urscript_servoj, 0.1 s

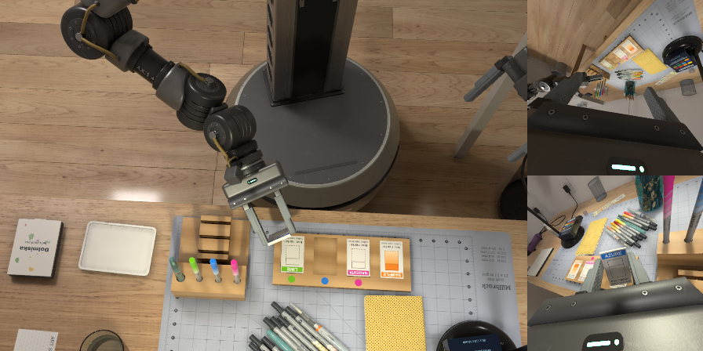R joints 7 39 -49 107 19 -32 -129, 536 -230 108, 87 24 -43, 15 -96 -23, 43. L joints 101 43 -108 119 -42 1 92, 497 126 320, 15 -55 -82, 96 26 0, 110. Torso joints 824. Camera 887 -320 1221, -39 7 -92, 20 98 -1
servoj([0.1278, 0.6834, -0.8580, 1.8653, 0.3262, -0.5499, -2.2594]) # right
rq_move(155) # right
servoj([1.7578, 0.7425, -1.8823, 2.0811, -0.7347, 0.0139, 1.6008]) # left
rq_move(0) # left
set_torso([0.824])

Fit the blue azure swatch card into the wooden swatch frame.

servoj([0.2601, 0.6797, -0.8483, 1.8565, -0.0461, -0.6670, -1.9083]) # right
rq_move(166) # right
